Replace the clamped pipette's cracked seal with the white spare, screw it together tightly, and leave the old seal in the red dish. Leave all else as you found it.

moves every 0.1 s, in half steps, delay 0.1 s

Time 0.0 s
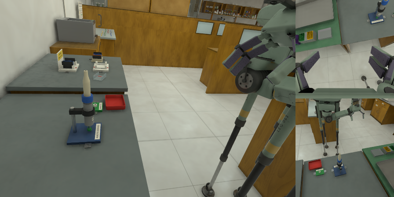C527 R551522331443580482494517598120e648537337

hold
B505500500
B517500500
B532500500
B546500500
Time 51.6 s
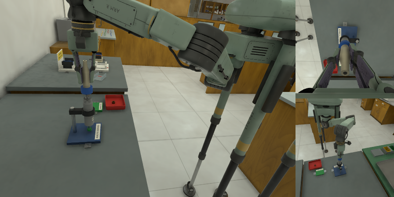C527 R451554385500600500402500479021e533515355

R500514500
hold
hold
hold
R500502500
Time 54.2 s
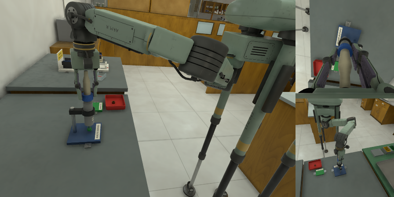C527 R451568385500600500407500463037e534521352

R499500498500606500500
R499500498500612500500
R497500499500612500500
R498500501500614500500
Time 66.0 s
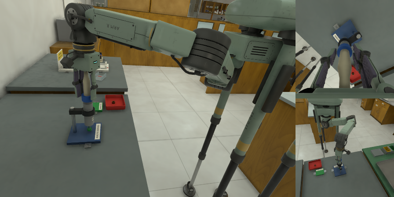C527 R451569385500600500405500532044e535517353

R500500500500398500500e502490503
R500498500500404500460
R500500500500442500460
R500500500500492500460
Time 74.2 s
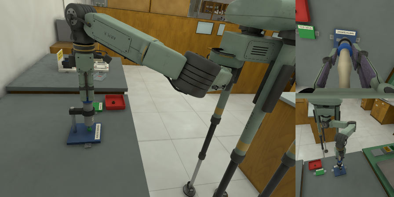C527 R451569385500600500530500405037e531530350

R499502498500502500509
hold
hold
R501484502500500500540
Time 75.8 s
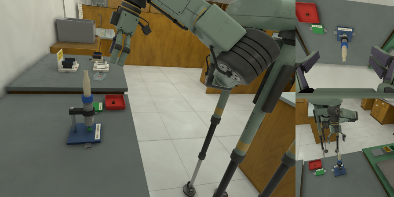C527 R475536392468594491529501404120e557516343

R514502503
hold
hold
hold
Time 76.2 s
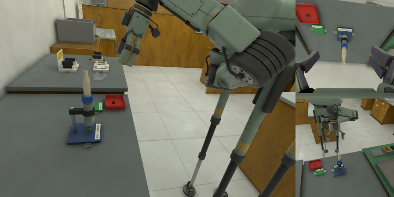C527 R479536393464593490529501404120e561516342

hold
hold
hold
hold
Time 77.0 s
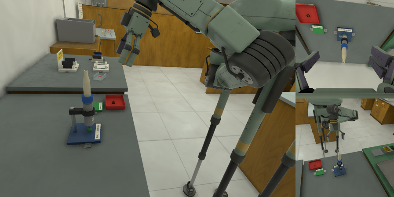C527 R479537393464593490529501404120e561516342

done
